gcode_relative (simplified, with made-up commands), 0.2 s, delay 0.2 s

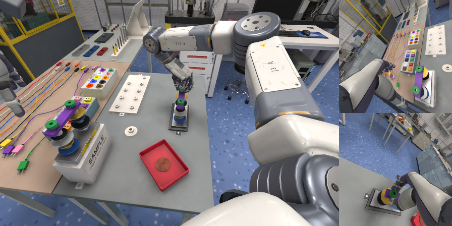R 540 -417 137, 1 0 -100, -81 -58 0, 18, tips 15 31 124, 24 64 125, 6 64 125, -10 41 58, -21 41 53. L 524 64 328, 0 0 -100, -100 0 0, 96, tips 15 12 123, 21 -106 124, 4 -106 125, -13 -107 122, -28 -104 102. Base. Head -36 45. Camera 117 -47 538, 58 -42 -70, -58 -81 0

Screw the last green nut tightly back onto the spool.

T1 G91 G1 X-0.5 Y0.1 Z-0.2 A0.1 B0.0 C-24.0 S3.3
T1 M100 (ring) -0.9 1.4 -1.2
